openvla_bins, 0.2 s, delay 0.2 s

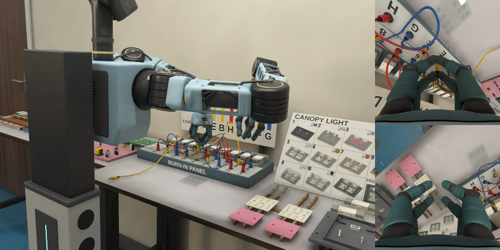R 198 31 1137, -23 96 14, -33 -22 92, 16, tips 19 -16 131, 19 16 131, -19 16 131, -19 -16 131. L 51 66 1392, -7 91 41, -99 0 -17, 0, tips 19 3 131, 19 -6 133, -19 -8 132, -19 8 131. Base. Camera 504, 3 -98 -22

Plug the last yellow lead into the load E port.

128 128 128 128 128 128 36 128 128 128 128 128 128 128 128 128 128 128 128 126 137 139 128 128 128 0 128 128 128 128 128 128 128 128 128 128 128 128 128 128 128
